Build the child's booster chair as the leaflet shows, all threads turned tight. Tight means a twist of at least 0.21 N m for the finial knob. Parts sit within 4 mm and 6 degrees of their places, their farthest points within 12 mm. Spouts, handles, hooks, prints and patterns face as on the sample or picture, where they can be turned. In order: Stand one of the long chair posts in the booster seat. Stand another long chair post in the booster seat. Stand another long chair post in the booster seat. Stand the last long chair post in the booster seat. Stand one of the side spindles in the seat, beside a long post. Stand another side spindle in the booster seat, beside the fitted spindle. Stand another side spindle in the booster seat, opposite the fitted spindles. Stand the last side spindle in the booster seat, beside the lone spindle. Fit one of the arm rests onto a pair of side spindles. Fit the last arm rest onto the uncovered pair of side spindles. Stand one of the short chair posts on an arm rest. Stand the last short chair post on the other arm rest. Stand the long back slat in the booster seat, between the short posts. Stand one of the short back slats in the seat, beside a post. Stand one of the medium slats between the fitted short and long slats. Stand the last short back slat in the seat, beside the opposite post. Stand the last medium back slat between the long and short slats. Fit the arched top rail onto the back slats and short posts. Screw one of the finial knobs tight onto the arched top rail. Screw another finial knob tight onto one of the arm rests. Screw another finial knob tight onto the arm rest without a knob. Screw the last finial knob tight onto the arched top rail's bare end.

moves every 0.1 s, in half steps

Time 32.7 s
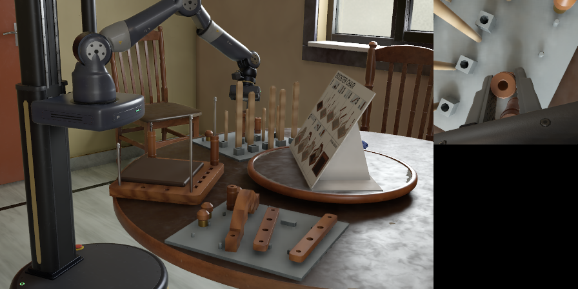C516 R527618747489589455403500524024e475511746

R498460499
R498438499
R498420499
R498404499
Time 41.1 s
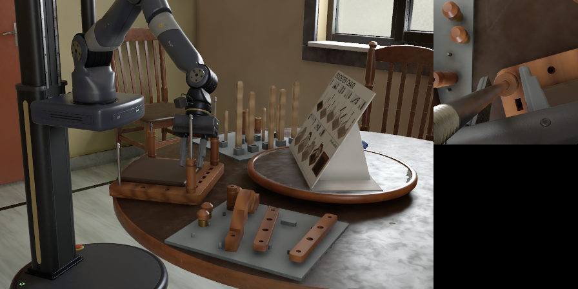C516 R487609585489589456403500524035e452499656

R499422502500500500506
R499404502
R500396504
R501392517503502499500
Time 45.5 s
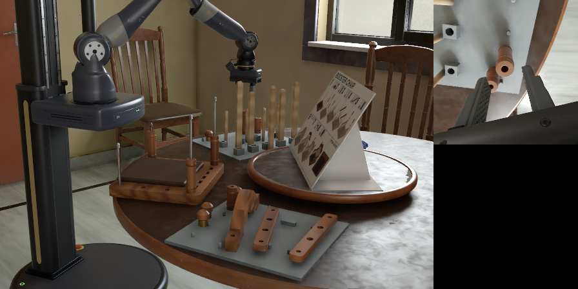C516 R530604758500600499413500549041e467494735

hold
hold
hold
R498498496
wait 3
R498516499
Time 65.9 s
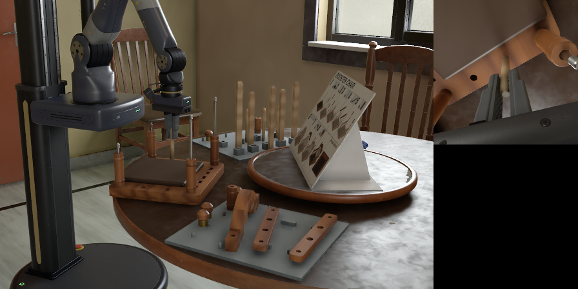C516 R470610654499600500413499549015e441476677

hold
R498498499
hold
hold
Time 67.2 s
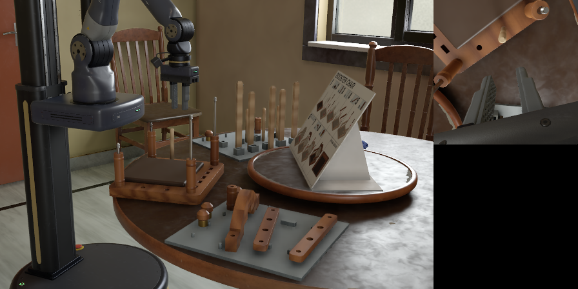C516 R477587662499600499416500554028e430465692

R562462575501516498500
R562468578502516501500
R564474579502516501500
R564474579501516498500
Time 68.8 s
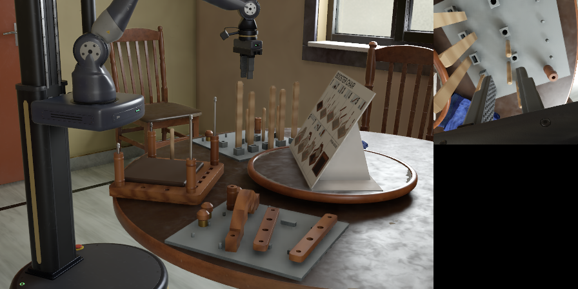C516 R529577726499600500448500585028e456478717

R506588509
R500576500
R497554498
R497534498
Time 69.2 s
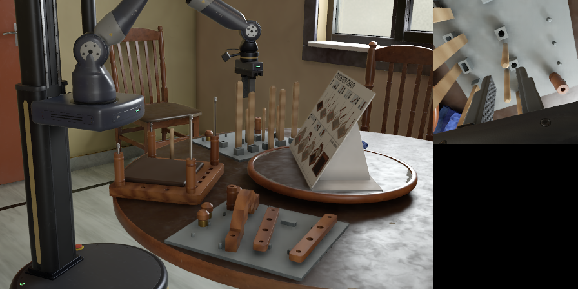C516 R531594727499600500448500585028e463485719

R497514498
R498504499
hold
hold
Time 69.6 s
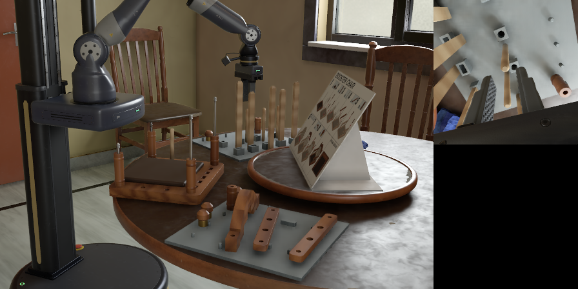C516 R531596727500600500448500585028e464486719

hold
hold
R497496498
R495496497
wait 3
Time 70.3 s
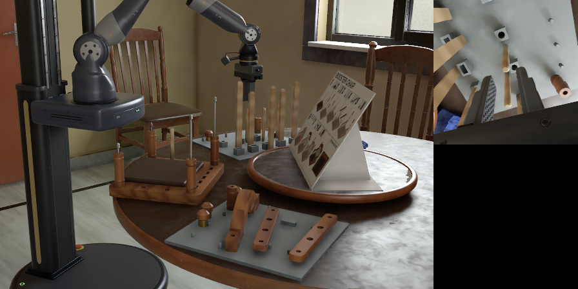C516 R530596727500600500448500585028e464485719

R498516499
R498534499
R497548498
R497550498
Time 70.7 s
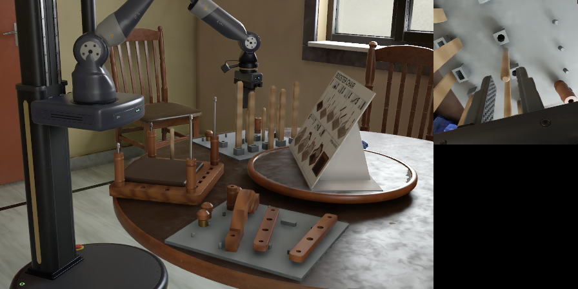C516 R530604727499600500448500585028e467489719

R498544499
R498532499
R498518499
hold
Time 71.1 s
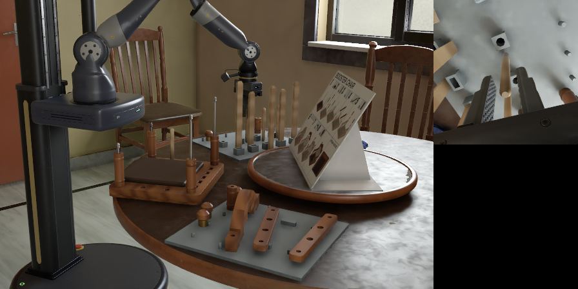C516 R530610727499600500448500585028e470492719

hold
R498496499500502500472
hold
R498498499500500500500
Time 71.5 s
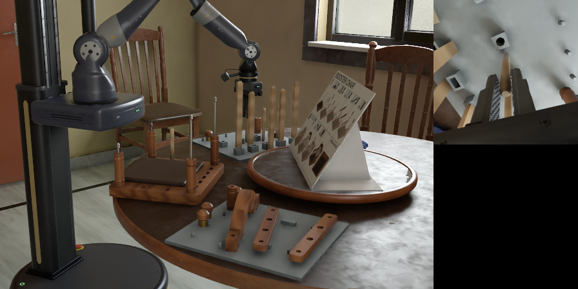C516 R530610727499600500449500586012e470493719

hold
hold
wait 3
R498482499
R498464499
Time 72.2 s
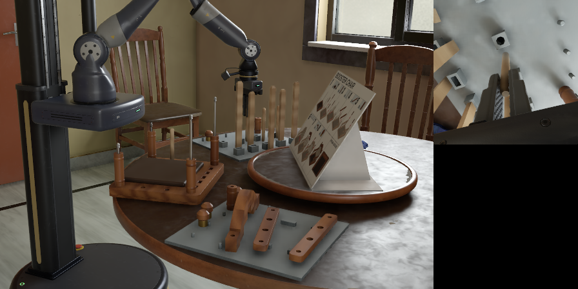C516 R530608727499600500449500586011e470492719

R497442498
R497426498
R497408501
R497396501
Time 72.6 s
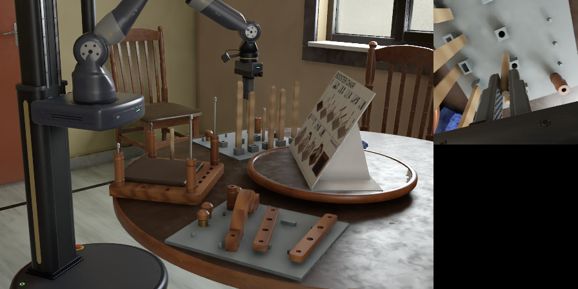C516 R530591727500600500449500586011e463484718

R498392499
R497392498
R497394498
R497392498
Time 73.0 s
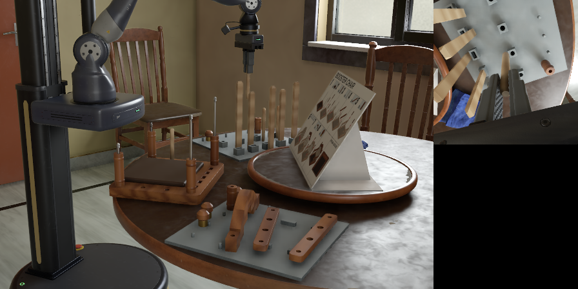C516 R530568727500600500449500586011e454477717

R495394492
R491396485
R482410468
R470432449
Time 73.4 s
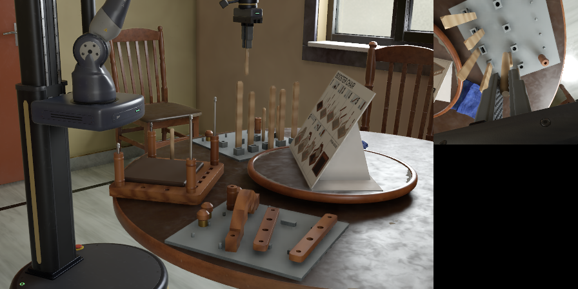C516 R528547722500600500449500586011e446472715

R460460428
R451486416
R447506411
R446518408
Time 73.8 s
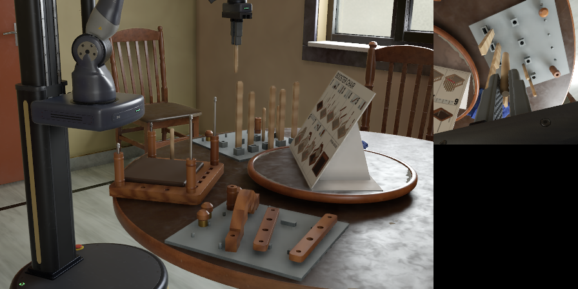C516 R517545704499600500449500586011e437466709

R447522406
R446522408
R446524408
R450524410
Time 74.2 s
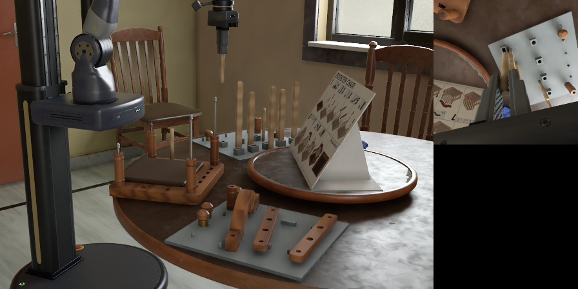C516 R506550685500600500449499586011e429464704

R448524409
R448522409
R448526409
R450534413
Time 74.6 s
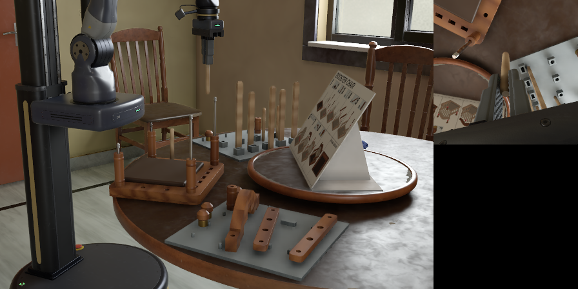C516 R495556665500600501449499586011e426463699

R454548422
R459564430
R468580445
R479592461
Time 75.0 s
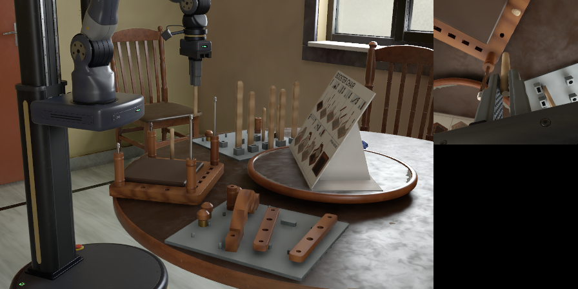C516 R487572652499600501449499586011e428465691

R489600479
R494602491
R497592498
R497578501
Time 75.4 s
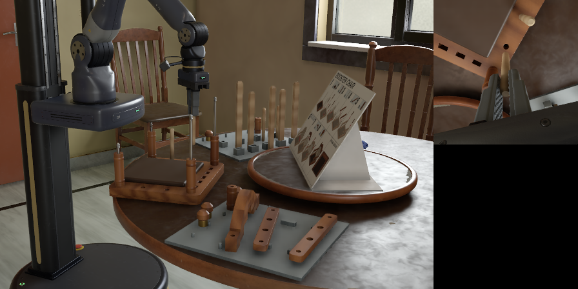C516 R486593650499600500449499586011e438472683

R499558502
R500534500
R497516501
R497504501
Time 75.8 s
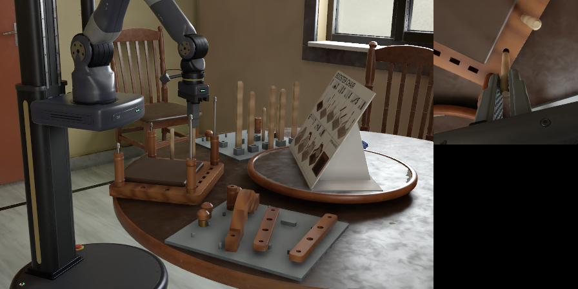C516 R486600650499600500449500586011e443475680

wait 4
R499498502
hold
R499500502
R500500500
hold
hold
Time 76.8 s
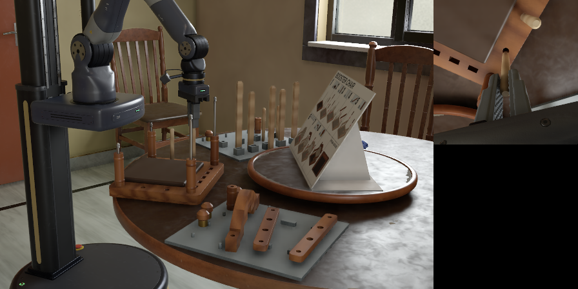C516 R486600650499600500449500586011e443475680

R497510501
R497522501
R498524499
R500518500
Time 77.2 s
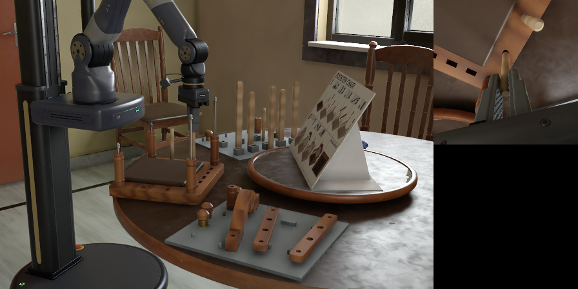C516 R486604650499600500449499586011e445477679

R500516500
R499516502
R497518501
R497524501
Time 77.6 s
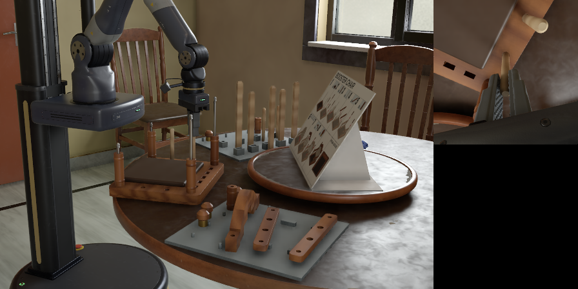C516 R486607650499600500449500586011e447479677

R498528499
R498526499
R497518501
hold
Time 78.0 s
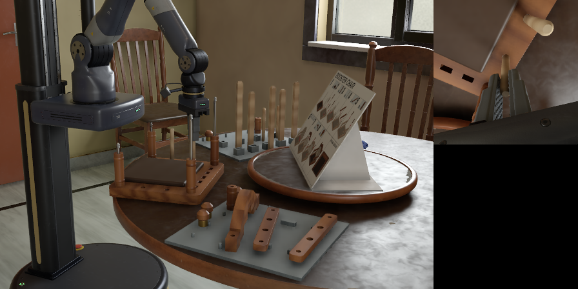C516 R486610650499600500449500586011e448481676

hold
R499506502
R499500502500500500511
hold
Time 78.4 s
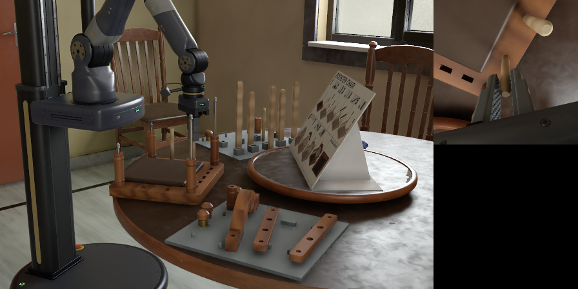C516 R486610650499600500449500586019e448481676

R498498499500500500500
hold
hold
hold
R499482502
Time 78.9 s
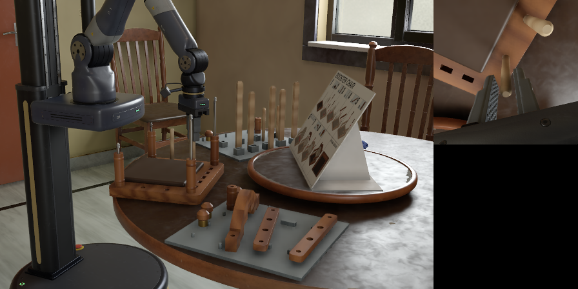C516 R486610650499600500449500586022e448481676

R499460502
R497438501
R498422499500500500506
R500404500
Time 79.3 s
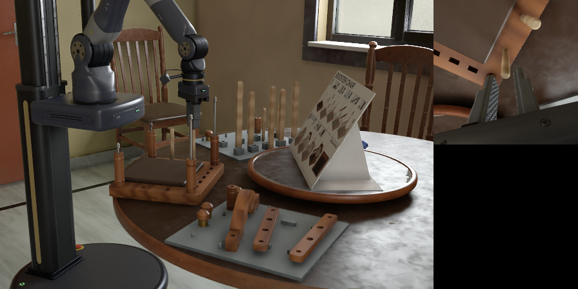C516 R486598650499600500449500586022e442474681

R501392506
R509392515
R522400530
R537418551
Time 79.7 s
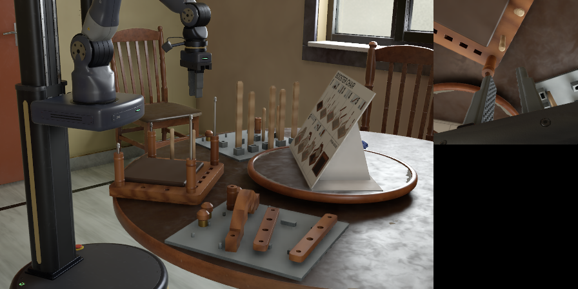C516 R489575653499600500449500586028e431467690

R549438570
R557464582
R561482587
R564492591
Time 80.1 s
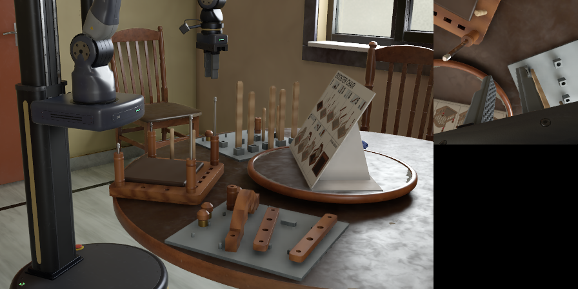C516 R501565670499600499449500586028e433466697

R562498590
R564498591
R564496591
R562496590
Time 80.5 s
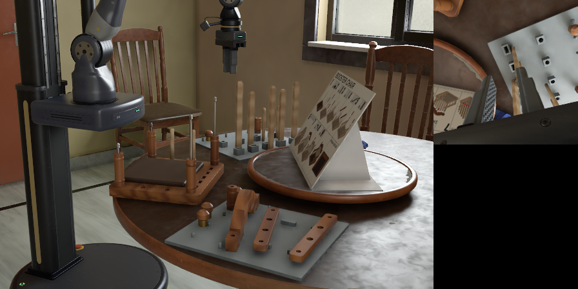C516 R515565690499600499449500586028e441469703

R562498590
R562498590
R563496588
R563500588
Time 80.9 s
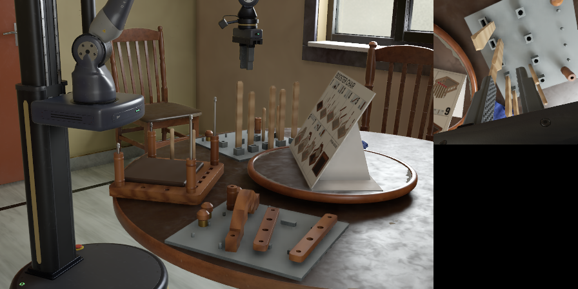C516 R529564709499600499449500586028e451474710

R560508589
R556528581
R549552573
R536578553
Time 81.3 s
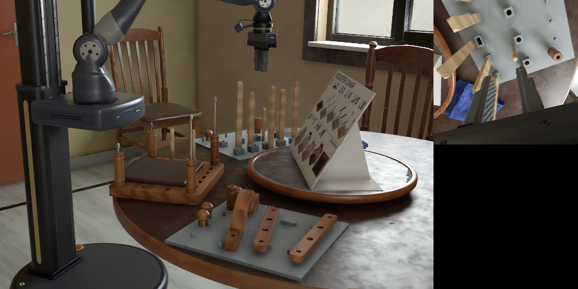C516 R542571728499600499449500586028e463485718

R522594532
R510596513
R501584503
R497562498
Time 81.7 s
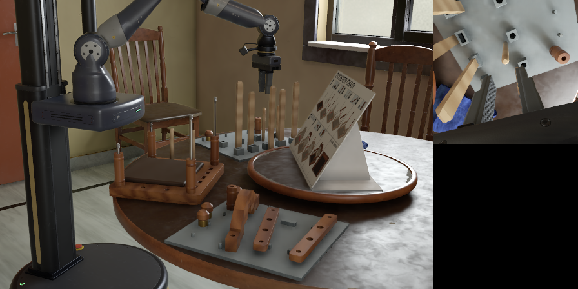C516 R546591732499600499449500586028e471494721

R497538498
R498516499
R498504499
hold
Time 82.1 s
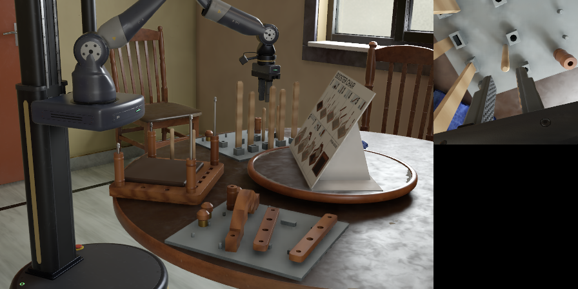C516 R546596732499600499449500586028e473496721

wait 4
R497496498
hold
hold
hold
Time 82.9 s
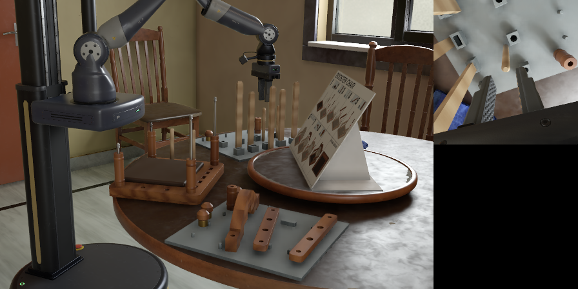C516 R545596732499600499449500586028e473496721

R496516500
R496534500
R498546499
R498550499
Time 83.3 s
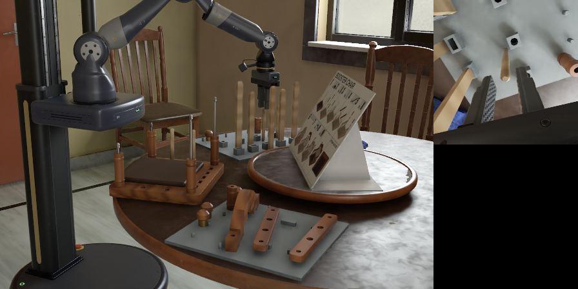C516 R545604732499600499449500586028e475499721

R498544499
R498534499
R498516499
hold
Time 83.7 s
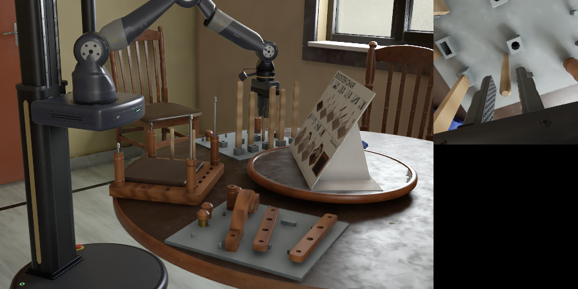C516 R545610732499600499449500586028e477503722

hold
R498498499500500500472
hold
hold
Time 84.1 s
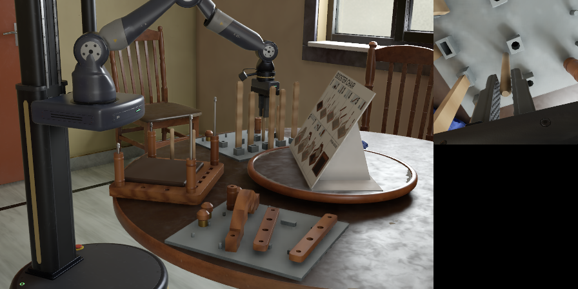C516 R545610732499600499449500586012e477503722

hold
hold
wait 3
R496480500
R496460500
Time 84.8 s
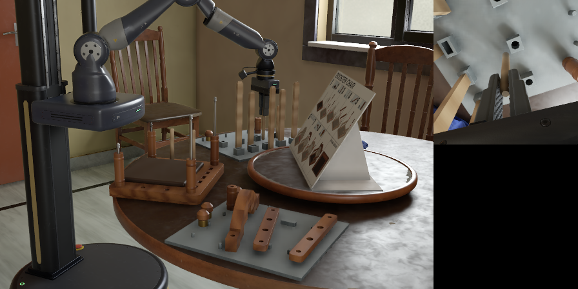C516 R545608732499600499449500586011e477502722

R498438499
R498420499
R498402499
R498390499
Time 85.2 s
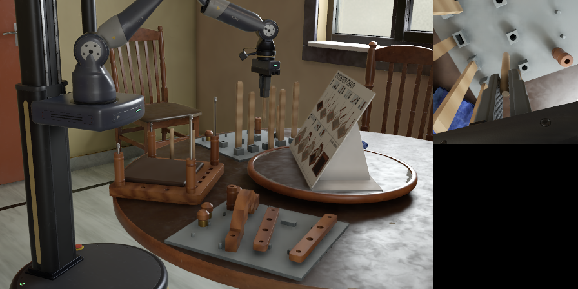C516 R545589732499600499449500586011e471494721

R498388499
R497388498
R498386499
R498388499
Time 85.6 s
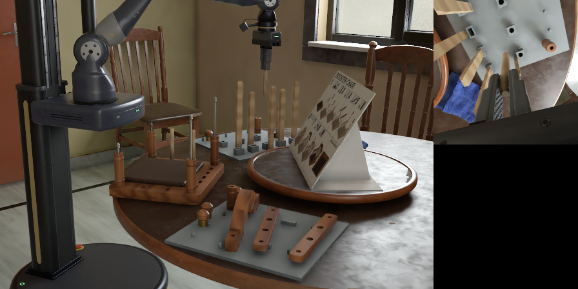C516 R546565732499600499449500586011e465487720

R497388501
R495388497
R488396485
R478406470
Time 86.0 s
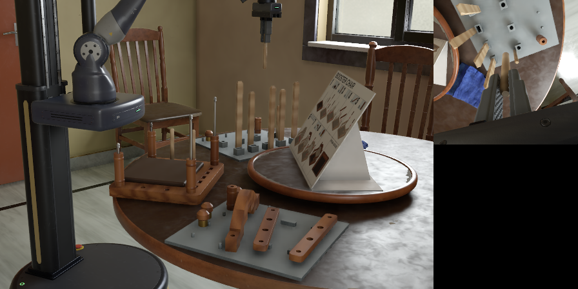C516 R544542730499600499449500586011e461483719

R466430449
R455460432
R446494420
R441516412
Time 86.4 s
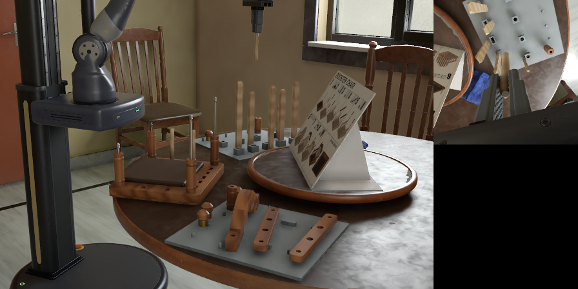C516 R534536715499600500449500586011e452475713

R439528408
R441530409
R440532411
R439534408
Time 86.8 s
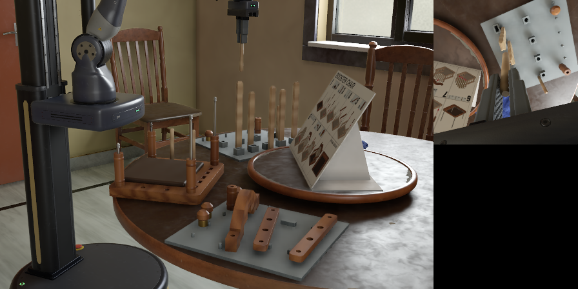C516 R521543696499600500449500586011e441468706

R440532411
R441532409
R441532409
R441532412
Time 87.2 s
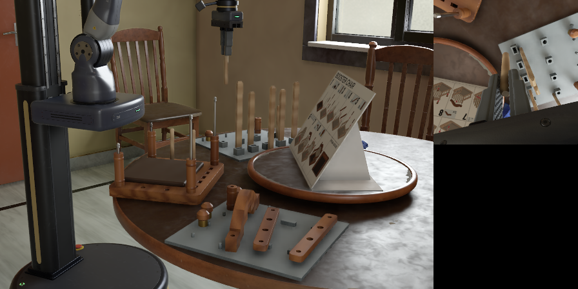C516 R509551676499600500449499586011e433465701

R441534412
R441534409
R441532409
R441532412
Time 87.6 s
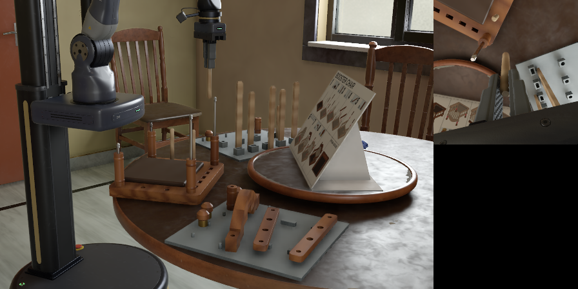C516 R496558657499600500449499586011e429465695

R440534411
R441534409
R441532409
R441532412
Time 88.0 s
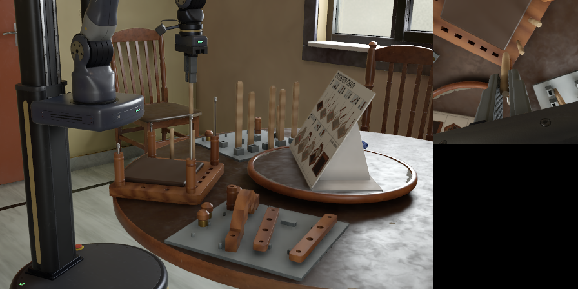C516 R483566637499600501449499586011e428466687

R441534412
R441534412
R442532411
R440534411
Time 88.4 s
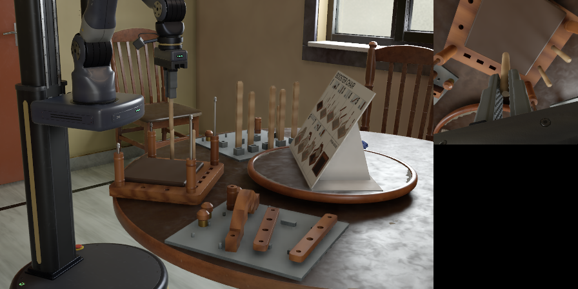C516 R471573618499600501449499586011e427470676

R441538412
R444542416
R448552424
R455566432
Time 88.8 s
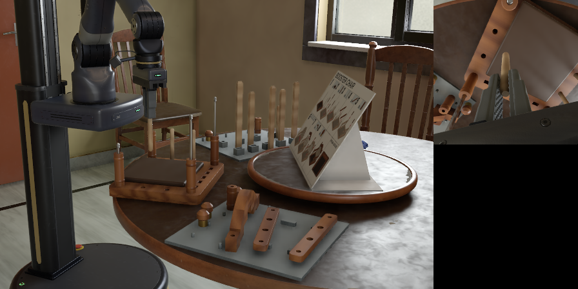C516 R459584600499600501449499586011e426476663

R467576451
R480576471
R491558488
R497536498
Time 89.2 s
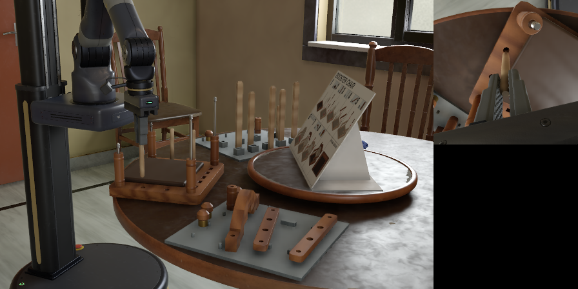C516 R455598594499600500449499586011e427485653

R499516502
R499504502
hold
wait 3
R501500503
